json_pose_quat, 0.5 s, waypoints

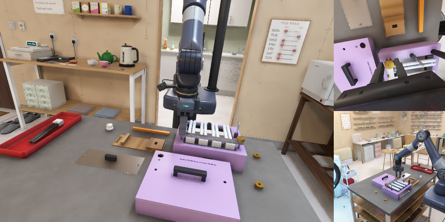R 523 42 986, -1 0 -100, -99 -13 1, 32. Base. Camera 1094 84 1290, -91 -16 -39, -20 98 6
{"arm": {"position": [0.523, 0.042, 0.986], "rotation": [0.004, 0.752, -0.659, -0.002], "gripper": 0.032}, "base": [0.000, 0.000, 0.000]}

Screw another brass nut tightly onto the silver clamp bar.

{"arm": {"rotation": [0.001, 0.992, -0.129, -0.001]}}
